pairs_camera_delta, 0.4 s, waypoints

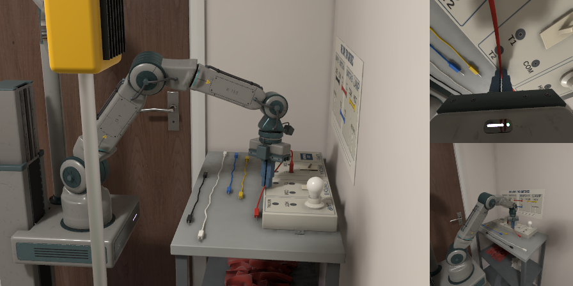R 148 113 1563, -6 97 22, 80 18 -58, 3. Base. Camera 1482, 0 -96 -29

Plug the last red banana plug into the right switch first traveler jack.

position x=-6 y=-3 z=+3 rotation rx=+0.1 ry=+2.5 rz=+0.3 grip=-3
